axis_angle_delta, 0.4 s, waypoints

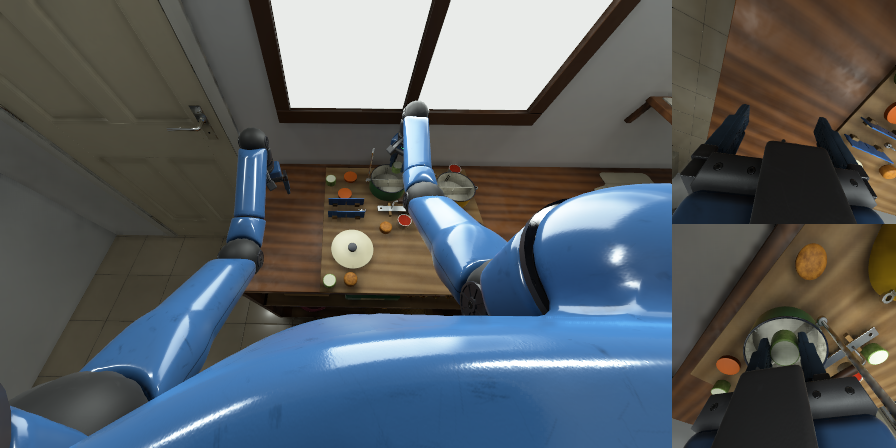R 655 -422 109, 0 0 -100, -78 -62 0, 39. L 634 74 127, 0 0 -100, 0 -100 0, 94. Base. Camera 94 -17 774, 48 -13 -87, -25 -97 0

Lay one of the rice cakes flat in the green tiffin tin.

right position: 0.1 0.1 -1.2; rotation: -0.68 -0.73 -0.08 0.1; gripper: 3.9
left position: 0.0 0.0 0.0
base: 0.0 0.0 0.0
